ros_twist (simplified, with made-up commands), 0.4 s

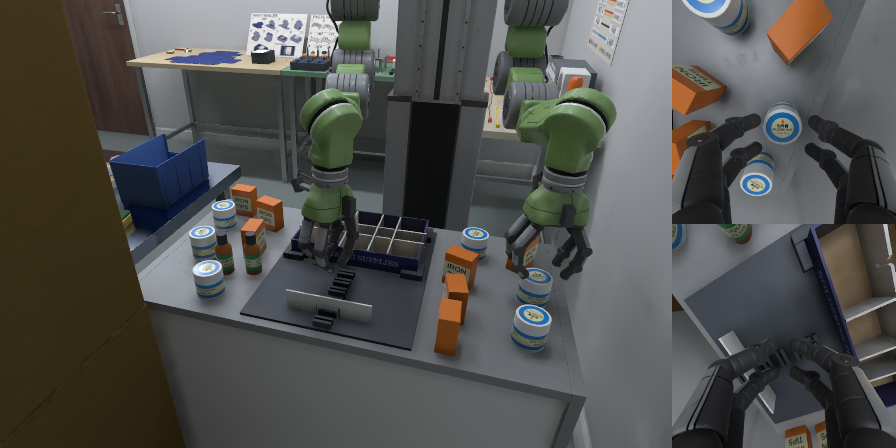R 591 -105 64, 4 -1 -100, -91 42 -4, 12, tips 19 -14 147, 18 14 146, -18 14 146, -18 -14 147. L 517 256 73, 0 1 -100, -26 97 1, 52, tips 18 34 146, 18 -34 146, -18 -34 146, -18 34 147. Base. Camera 1230 110 522, -83 -26 -50, -30 96 -1

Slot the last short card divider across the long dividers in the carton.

right_twist: {linear: {x: 0.140, y: 0.006, z: -0.005}, angular: {x: 0.00, y: 0.12, z: 0.86}}
right_gripper: {position: 0.012}
right_thumb: {thumb_x: 0.000, thumb_y: 0.000, thumb_z: 0.000}
right_index: {index_x: 0.000, index_y: 0.000, index_z: 0.000}
right_middle: {middle_x: 0.000, middle_y: 0.000, middle_z: 0.000}
right_ring: {ring_x: 0.000, ring_y: 0.000, ring_z: 0.000}
left_twist: {linear: {x: 0.000, y: 0.000, z: 0.000}, angular: {x: 0.00, y: 0.00, z: 0.00}}
left_gripper: {position: 0.052}
left_thumb: {thumb_x: 0.000, thumb_y: 0.000, thumb_z: 0.000}
left_index: {index_x: 0.000, index_y: 0.000, index_z: 0.000}
left_middle: {middle_x: 0.000, middle_y: 0.000, middle_z: 0.000}
left_ring: {ring_x: 0.000, ring_y: 0.000, ring_z: 0.000}
cmd_vel: {linear: {x: 0.000, y: 0.000}, angular: {z: 0.000}}
